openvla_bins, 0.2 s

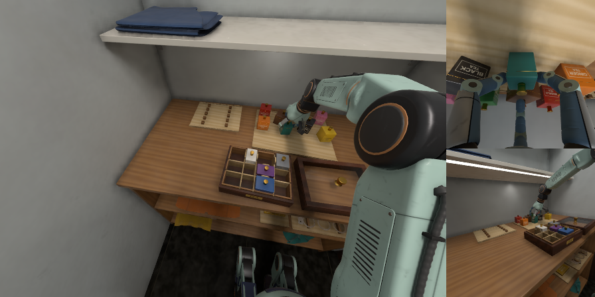R 320 -130 735, 1 22 98, -85 -51 12, 57, tips 0 -32 147, 30 18 148, -36 21 147. Base. Camera 560, 0 -62 -78

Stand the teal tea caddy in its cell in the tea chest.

128 128 128 128 128 128 72 128 135 127 127 127 128 128 128 128 128 128 128
